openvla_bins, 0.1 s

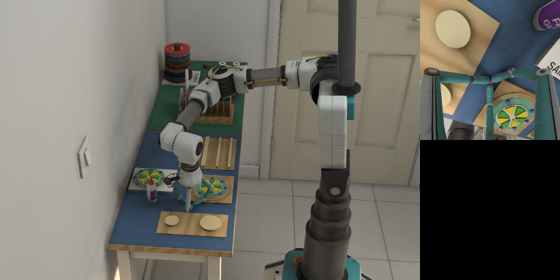R -65 246 2074, 1 78 62, 11 -62 78, 6, tips 0 -6 166, 10 5 167, -10 6 167. Base. Camera 2099, 0 -83 -56

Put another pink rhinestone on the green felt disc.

128 128 128 128 128 128 0 128 128 128 127 127 128 129 129 128 128 128 128
